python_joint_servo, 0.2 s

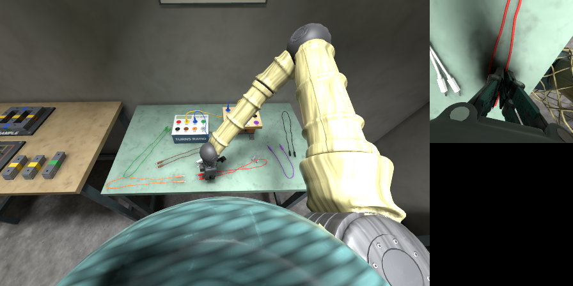R joints 104 26 36 128 65 44 -157, 484 -96 23, 1 3 -100, -99 11 -1, 5. Torso joints 788. Base. Head -16 53. Camera 122 -21 808, 58 -17 -80, -28 -96 0
arm.servo_j([1.817, 0.451, 0.623, 2.243, 1.142, 0.766, -2.736])
arm.gripper.move(0.005)
torso.move(0.788)
base.move(0.000, 0.000, 0.000)
head.move(-0.279, 0.924)

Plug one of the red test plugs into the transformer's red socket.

arm.servo_j([1.862, 0.498, 0.655, 2.272, 1.213, 0.800, -2.662])
arm.gripper.move(0.000)
head.move(-0.278, 0.924)
